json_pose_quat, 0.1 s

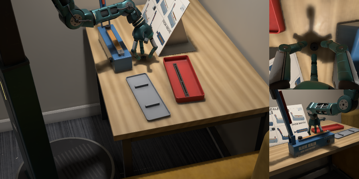R 478 -74 31, -2 -5 -100, -61 79 -3, 46, tips 0 -31 152, 27 16 153, -27 15 152. Base. Camera -358 -1425 1056, 39 69 -61, 85 -53 -5
{"arm": {"position": [0.478, -0.074, 0.031], "rotation": [0.018, 0.324, -0.946, 0.021], "gripper": 0.046, "thumb": [0.000, -0.031, 0.152], "index": [0.027, 0.016, 0.153], "middle": [-0.027, 0.015, 0.152]}, "base": [0.000, 0.000, 0.000]}

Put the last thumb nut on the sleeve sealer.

{"arm": {"position": [0.478, -0.074, 0.021], "rotation": [0.017, 0.325, -0.945, 0.021], "thumb": [0.000, -0.032, 0.152], "index": [0.027, 0.016, 0.152]}}
